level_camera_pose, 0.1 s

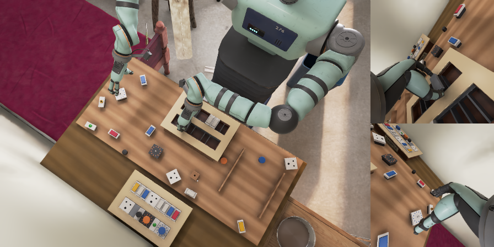R -231 934 392, 0 100 0, -55 0 -83, 81, tips 13 -10 103, 18 89 104, 3 90 105. L 3 1019 254, 12 99 -8, 54 0 84, 25, tips 13 -14 104, 13 -66 105, 6 -37 53. Base. Camera 1107, 0 97 24, 100 0 0
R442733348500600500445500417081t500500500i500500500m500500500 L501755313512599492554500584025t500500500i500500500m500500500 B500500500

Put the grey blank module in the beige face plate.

L501756314512599492554500584010t502488498i501511499
